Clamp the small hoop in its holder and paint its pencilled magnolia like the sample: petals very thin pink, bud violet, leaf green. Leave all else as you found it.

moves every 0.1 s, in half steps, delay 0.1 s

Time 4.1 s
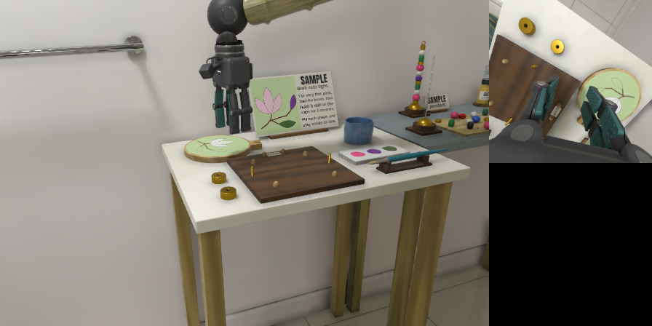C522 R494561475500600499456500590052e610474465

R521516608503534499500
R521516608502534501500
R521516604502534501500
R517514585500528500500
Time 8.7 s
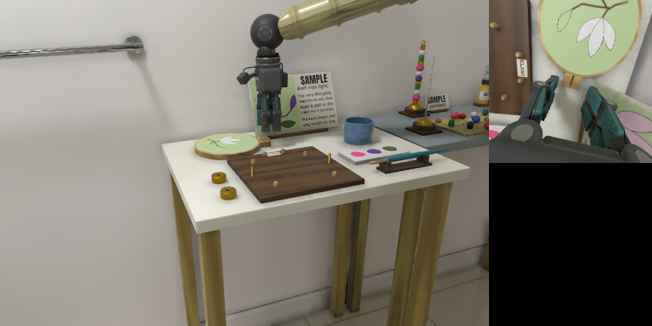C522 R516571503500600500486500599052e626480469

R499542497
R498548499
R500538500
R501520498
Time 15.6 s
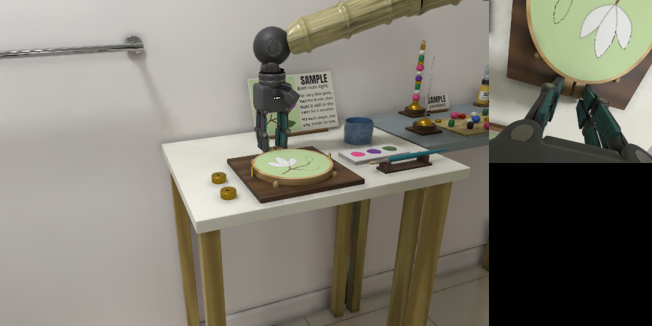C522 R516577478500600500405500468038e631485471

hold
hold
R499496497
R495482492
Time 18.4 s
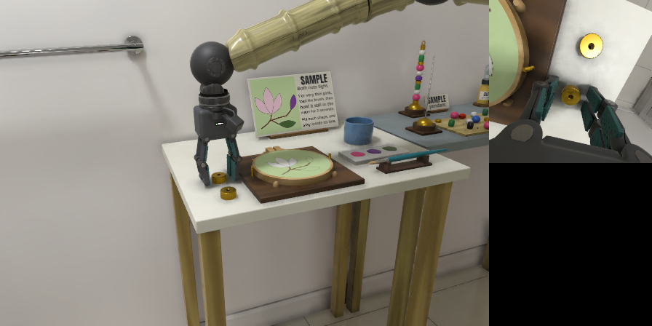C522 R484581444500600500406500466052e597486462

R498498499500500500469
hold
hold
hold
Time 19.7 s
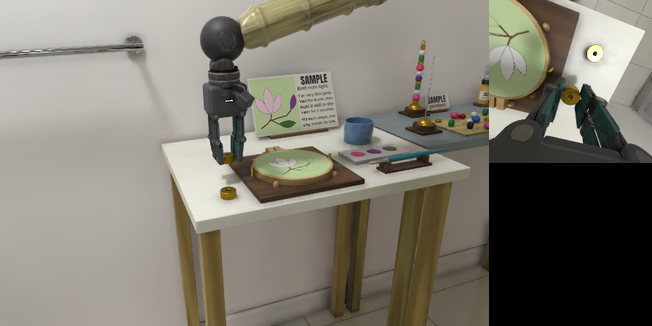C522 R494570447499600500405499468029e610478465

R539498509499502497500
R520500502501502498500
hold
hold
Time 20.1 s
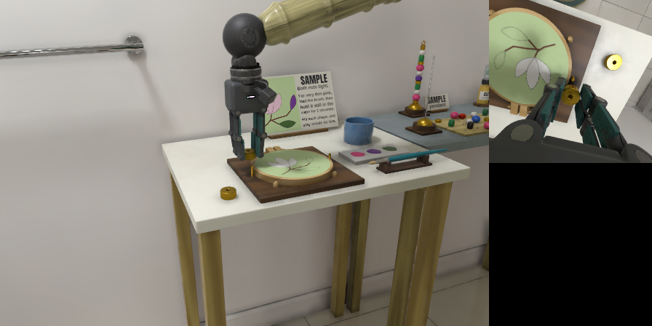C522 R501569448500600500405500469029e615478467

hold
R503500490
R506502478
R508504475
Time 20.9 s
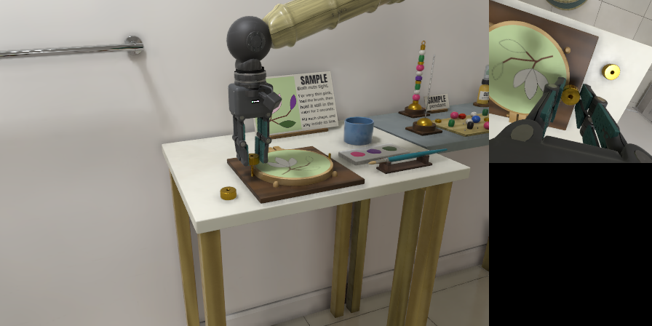C522 R503571443500600500405500469029e615478467

R500508500
R500508500
R500506500
R501504498
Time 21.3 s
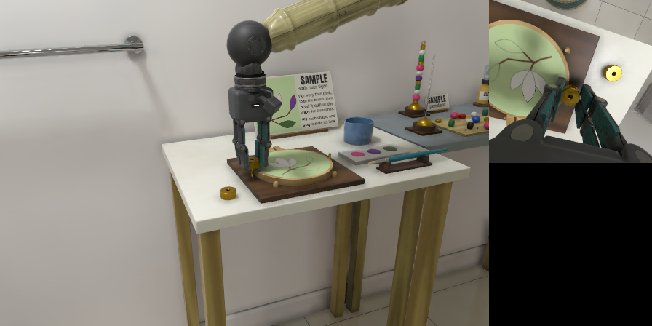C522 R503573443500600500405500469029e615479467

hold
R501500498
hold
hold
R501500498500512500500
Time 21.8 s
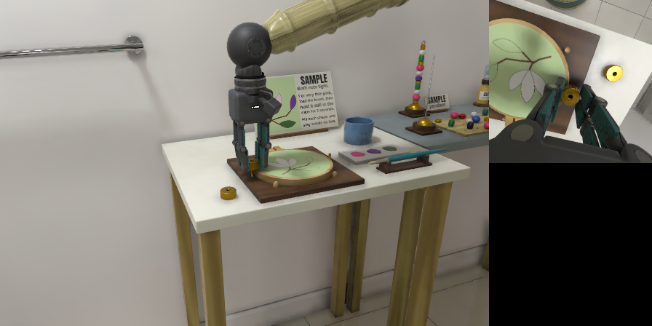C522 R503573443500600500405500470029e615479467

R501500498500532500500
R501500498500562500500
R501500498500588500500e497494498
R501500498500600500500
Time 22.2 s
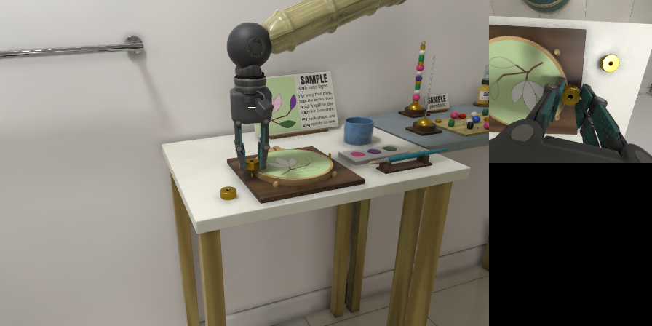C522 R503573443500600500402500520029e614478466

R501500498500604500500
R501500498500604500500
R501500498500604500500
R501500498500604500500
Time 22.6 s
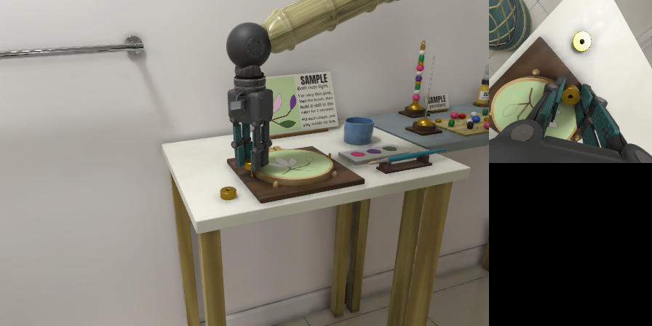C522 R503573443500600500435500576029e613474465

R501500498500604500500e498488496
R501500498500604500500
R501500498500604500500
R501500498500604500500
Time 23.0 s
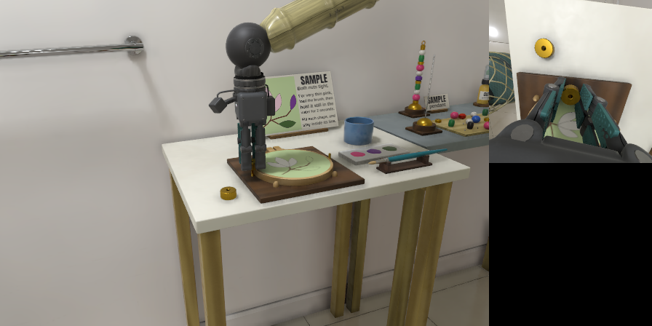C522 R503573443500600500515500599029e612471464

R501500498502606501500
R501500498502604501500
R501500498500602500500
R501500498500606500500e494484494
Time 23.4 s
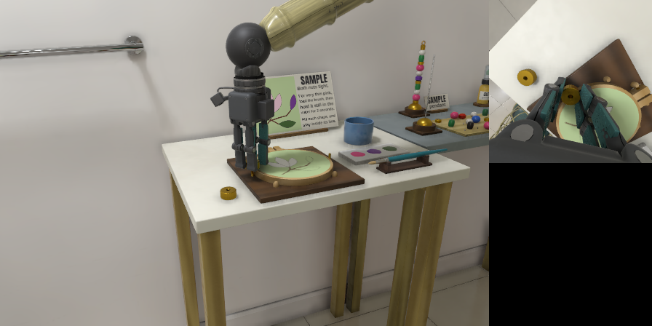C522 R503573443500600500573500568029e610467463

R501500498502608501500
R501500498500608500500
R501500498500610500500
R501500498500608500500
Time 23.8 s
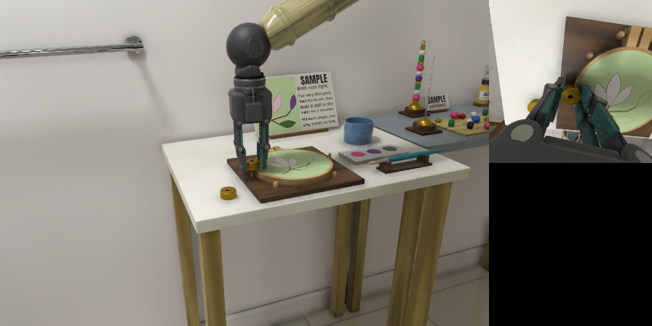C522 R503573443500600500599500484029e608462461

R501500498500608500500
R501500498500608500500
R501500498500608500500
R501500498500596500500
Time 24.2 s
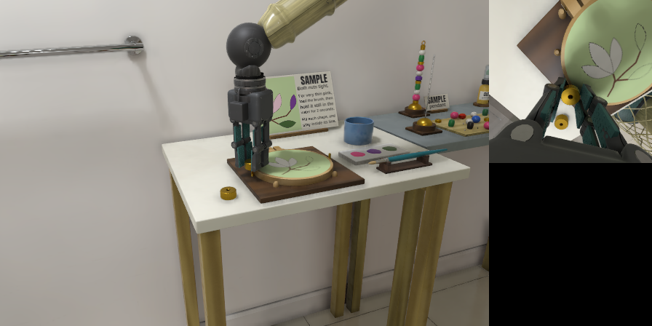C522 R503574443500600500566500425029e605455457

R501500498500568500500e493482489
R502500497500544500500e488478486
R501500494500534500500e458438454
R501500494500532500500e428396414
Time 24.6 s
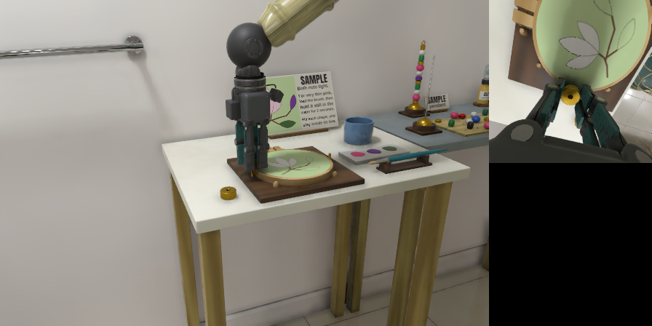C522 R503574443500600499530499405029e601447452

R500500496501532498500e419396398
R502500497501532498500e425418403
R501500498501522498500e450452435
hold
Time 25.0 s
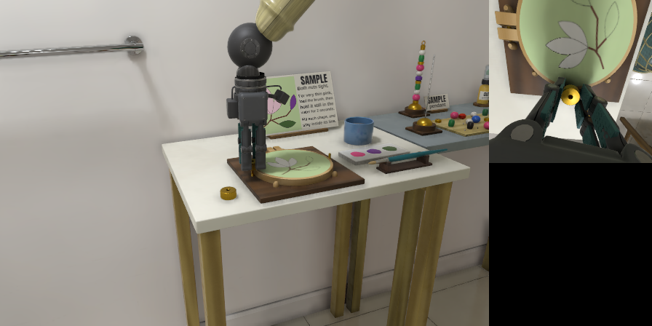C522 R503573443499600500508500400029e587431434

hold
hold
R501500498501486498510
R501502498501466498508
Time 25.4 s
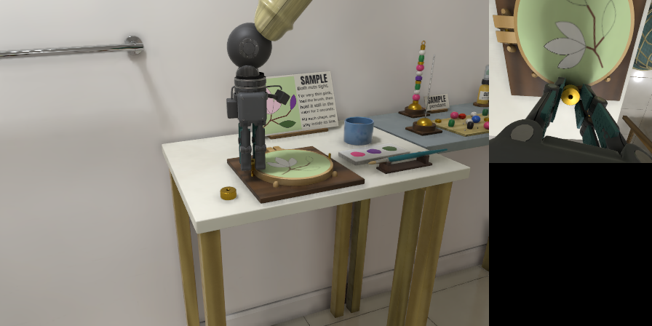C522 R503574443500600500515500401038e587431434

R501502498500434500500
R500500500500408500500
R500498500500394500500
R500500500500390500500
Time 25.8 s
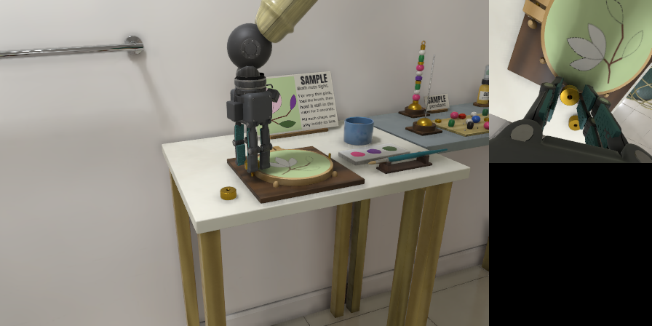C522 R503574443500600500574500433037e593437442

R500500500500392500500
R500500500500390500500
R498500499500390500500
R499500497500392500500
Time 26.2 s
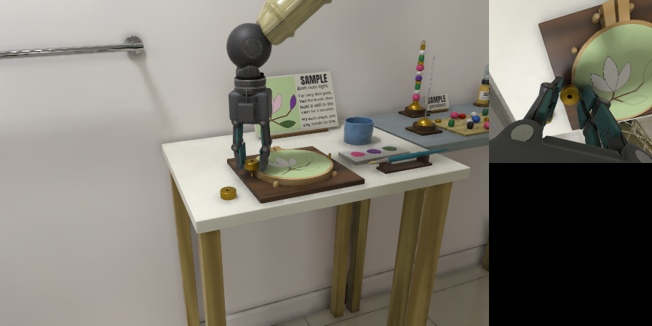C522 R503574443500600500600500508037e600446451

R498500499500392500500
R500500500500390500500
R500500500500390500500
R501500498500390500500
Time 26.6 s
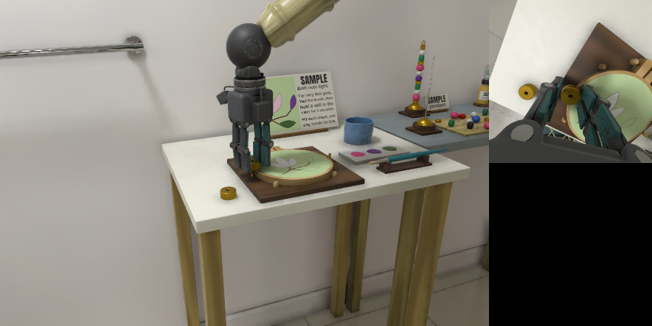C522 R503574443500600500571500571037e605454456

R501500498500392500500
R500500500500392500500
R498500499500392500500
R498500499500396500500
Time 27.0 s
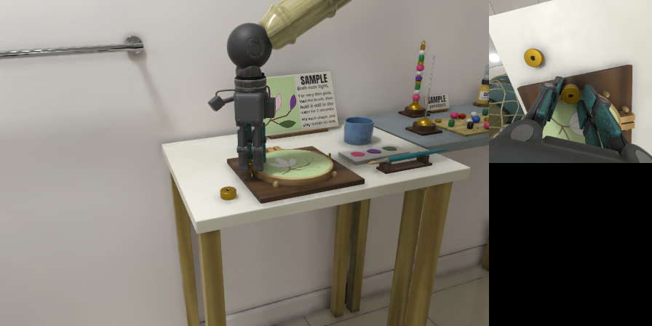C522 R503574443500600500488500599037e608461460

R500500500500396500500
R500500500500396500500
R500500500500396500500
R498500499500396500500
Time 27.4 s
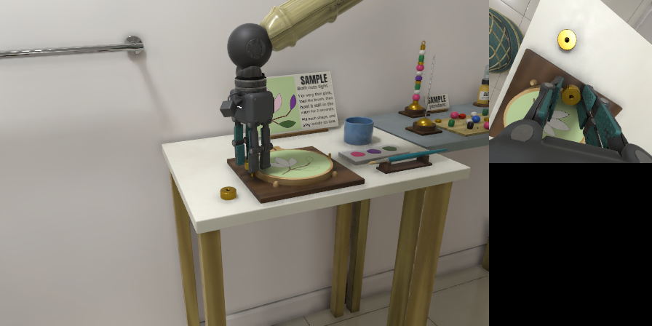C522 R503574443500600500423500563037e610466462

R501500498501394498500
R501498498501396498500
R498500499500396500500
R498500499500396500500
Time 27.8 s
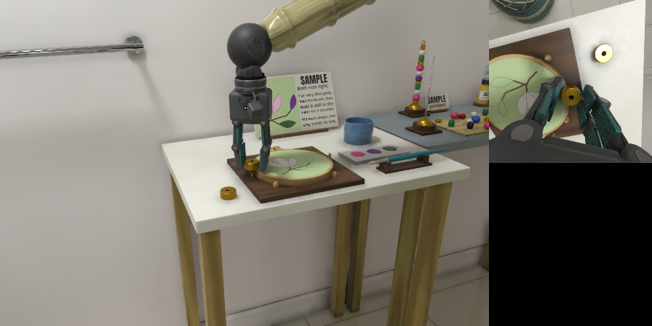C522 R503574443500600500400500501037e612470464

R500500500500396500500
R500498500500396500500
R500500500500416500500
R500500500500454500500
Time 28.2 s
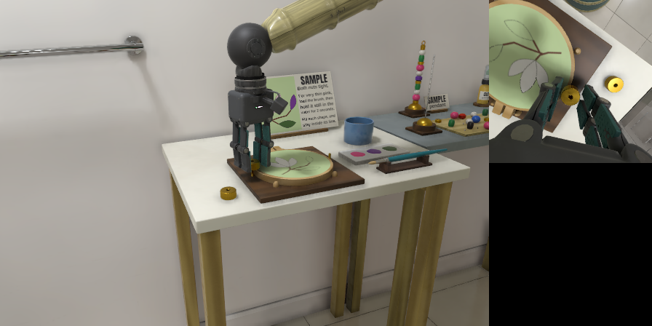C522 R503574443500600500424499435037e613474465

hold
hold
R499500497500514500484
R499500497500532500500
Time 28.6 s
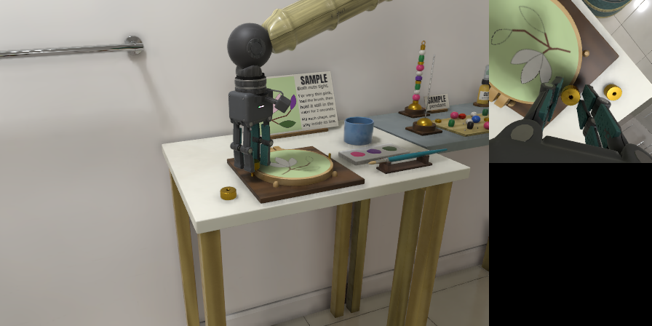C522 R503574443500600500426499433034e613474465

R500500500500562500500
R500498500500588500500
R500498500500602500500
R500498500500604500500
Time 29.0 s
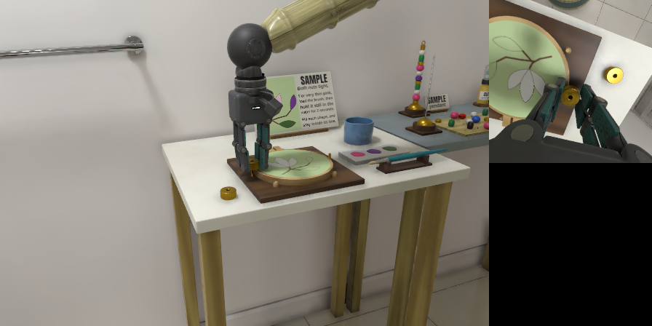C522 R503574443499600500401499485029e612471464

R500498500500604500500
R500498500500604500500
R503498499500604500500
R503498499500604500500
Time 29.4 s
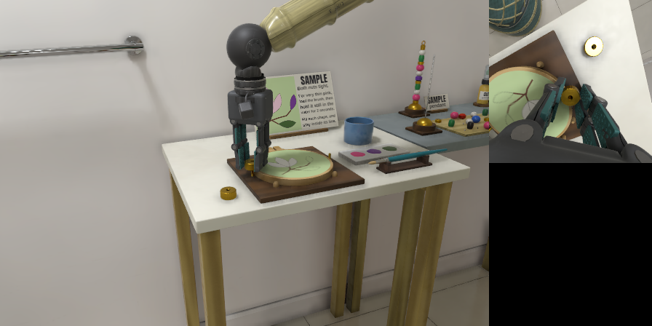C522 R503574443500600500425500566029e610466462

R503498499500604500500
R503498499500602500500
R503498499500604500500
R503498499500604500500
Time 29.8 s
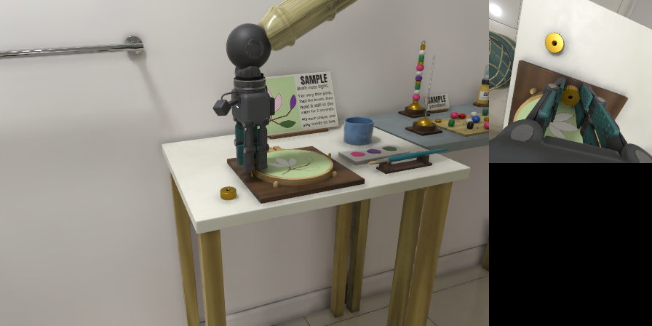C522 R502574443500600500482500598029e608461460

R504498498500606500500
R504498498500608500500
R504498498500608500500
R504498498500610500500
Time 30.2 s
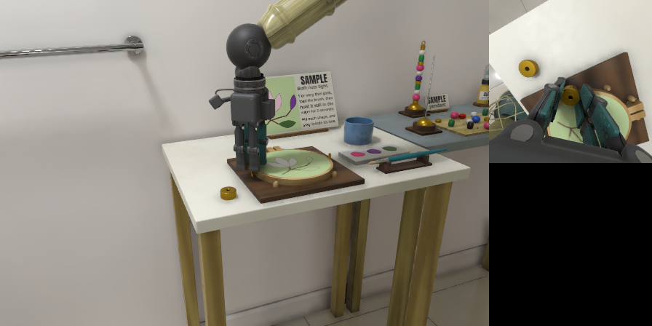C522 R503574444500600500557500582029e605455457

R502498497500610500500
R502498497500608500500
R502498497500608500500
R502498497499608502500
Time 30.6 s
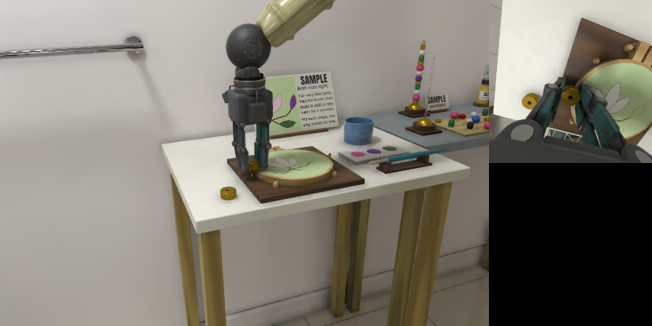C522 R503574444500600500600500505029e601448452

R502498497499608502500
R502498497500610500500
R502498497500610500500
R500498496500610500500
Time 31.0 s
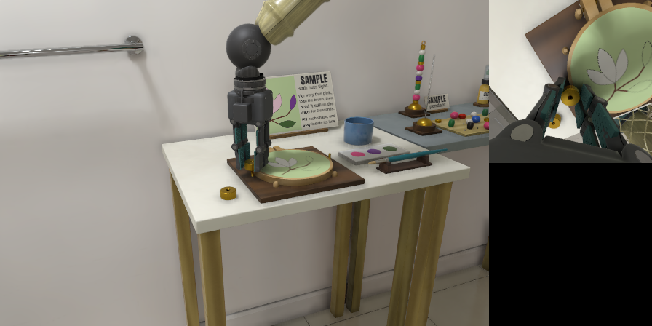C522 R503574444500600500579500439029e595440445

R500498496500610500500
R500498496500608500500
R501498498502588501500e463460449
R501498498502548501500
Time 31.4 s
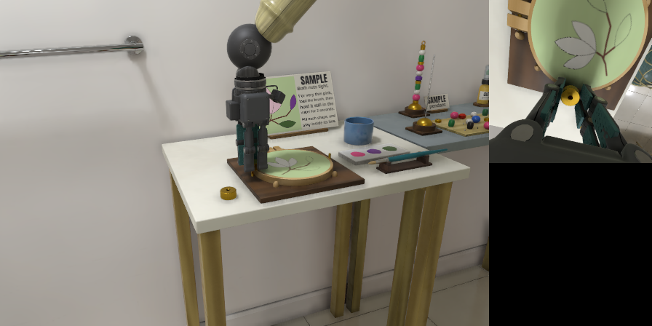C522 R503574443500600499515499401029e588432436

hold
hold
hold
hold
R501498498501486498510
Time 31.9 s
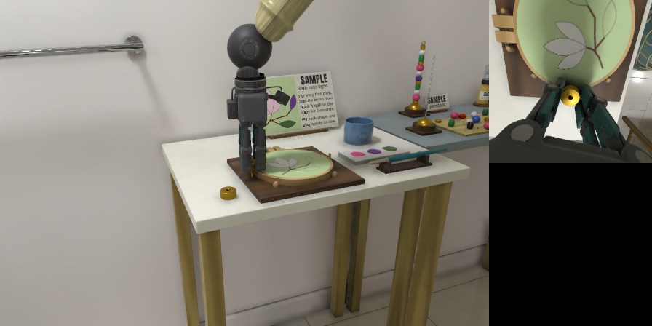C522 R503574443500600499509500400029e587431435

R499500497501466498507
R499500497500436500500
R500500500500408500500
R502500501500394500500
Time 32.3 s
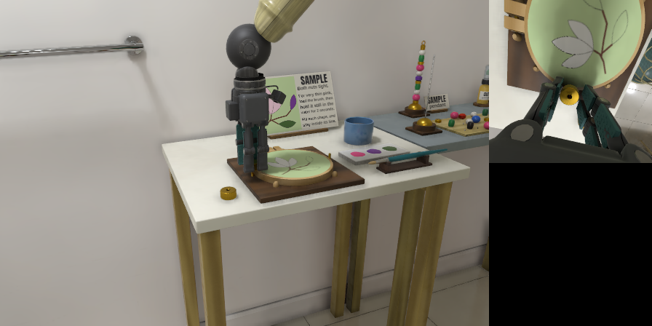C522 R503574443500600500551500414036e592436440

R500500500500392500500
R498500499500390500500
R498500499500390500500
R500500500500392500500
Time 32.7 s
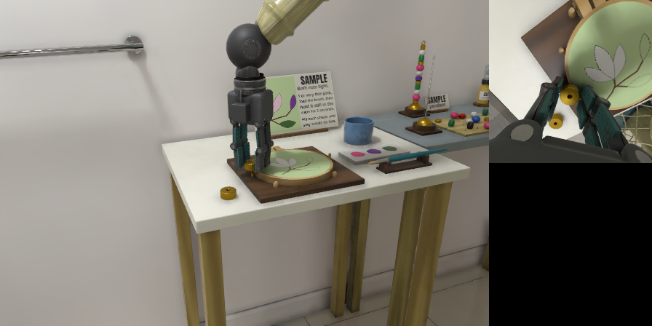C522 R503574443501600500598499478036e598445449

R500500500500392500500
R501500498500392500500
R500500500500390500500
R498500499500390500500
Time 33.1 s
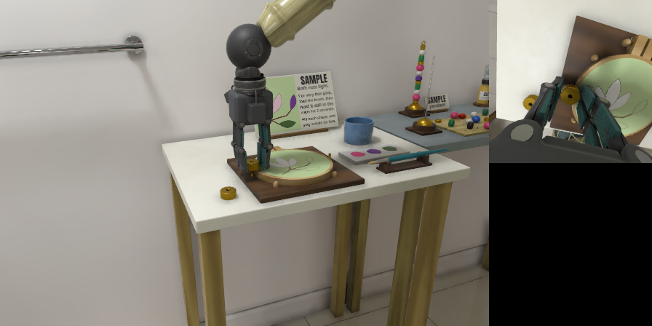C522 R503574443500600501583499556036e604453455

R498500499500390500500
R501500498498390499500
R500500500498392499500
R500500500500394500500
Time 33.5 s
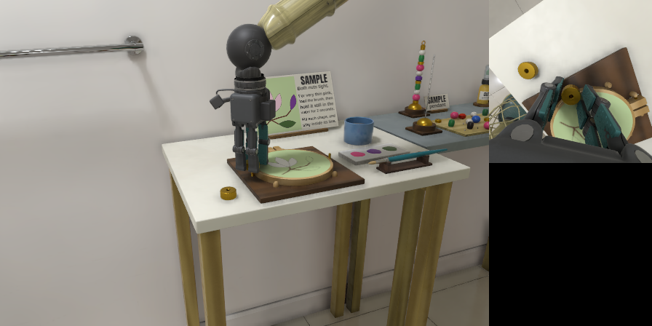C522 R503574443500600500517500599036e607460459

R498500499500396500500
R501500498500396500500
R500500500500394500500
R500500500500396500500
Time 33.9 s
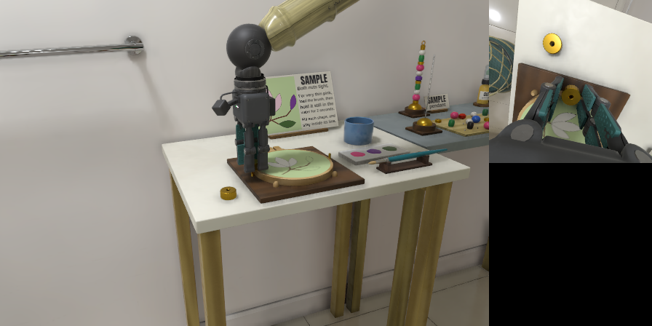C522 R503574443500600500443500582036e610465462

R498500499500396500500
R499500497500396500500
R501498498500396500500
R500500500500398500500
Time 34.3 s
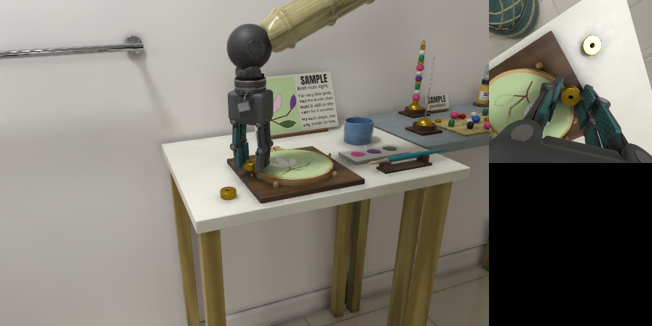C522 R503574443500600500404500528036e612470464

R500500500500396500500
R500500500501396498500
R498498499500396500500
R498500499500416500500
